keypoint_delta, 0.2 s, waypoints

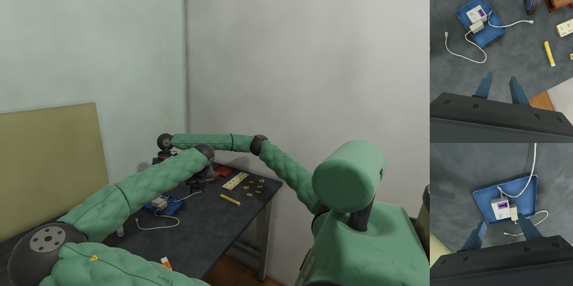R -260 573 1033, -10 97 -22, 91 0 -42, 68. L -68 499 837, -14 91 39, 95 1 32, 38. Camera 689, 1 33 95, 100 -2 0

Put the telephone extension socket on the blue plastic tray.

done
